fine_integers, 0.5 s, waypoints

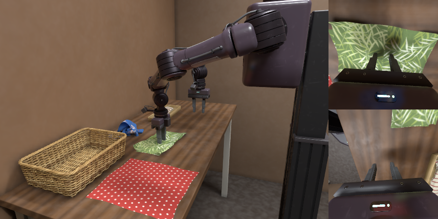R 376 -249 107, 0 0 -100, 100 -1 0, 39. L 501 -11 14, 0 0 -100, -8 -100 0, 34. Base. Camera 63 976 489, 37 -88 -29, -92 -38 -3
37644,-24929,10661,-22287,-22102,-35,3886,50062,-1138,1351,-31383,1259,10,3439,0,0,0

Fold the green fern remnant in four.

37658,-24937,10652,-22286,-22105,-20,3886,50018,-1081,1194,-31378,1235,21,2685,3,-18,1
